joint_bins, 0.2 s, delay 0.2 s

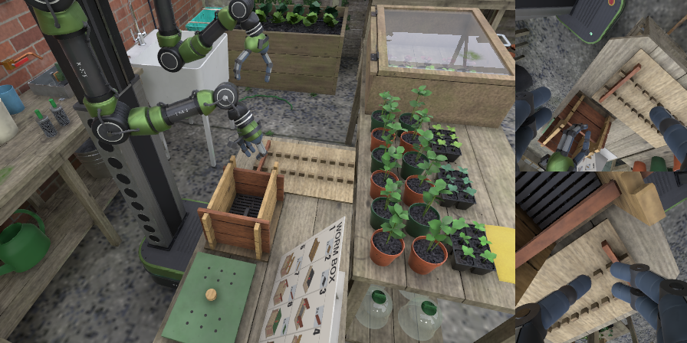R joints -23 -7 111 -24 -74 -125, 456 -83 165, 4 18 -98, -88 47 5, 19, tips 0 -19 145, 12 18 146, -12 18 146. L joints 3 -10 139 0 -101 -144, 384 183 303, -8 -38 -92, 82 50 -28, 100, tips 0 59 146, 12 -58 147, -12 -58 147. Torso joints 837. Base. Camera 697 -822 864, -21 67 -71, 97 26 -4

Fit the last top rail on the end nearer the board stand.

119 135 103 142 154 114 38 128 128 128 128 128 128 128 128 128 128 128 128 128 128 128 202 128 128 128 128 128 128 128 128 128 128 128 128 128
